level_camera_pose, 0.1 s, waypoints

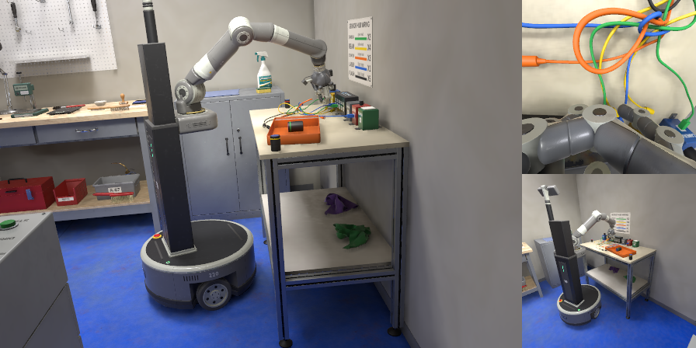R 298 341 2280, 12 94 33, -32 -28 91, 16, tips 0 -17 167, 30 -53 61, 0 23 178, -30 -54 60. Base. Camera 1274, -2 30 95, 100 8 0
R575585820512594533468472591016t500500500i500500500m500500500r500500500 B500500500

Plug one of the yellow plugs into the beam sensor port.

R575586820512594533469471591016t500499500i500501500r500500498 B500500501
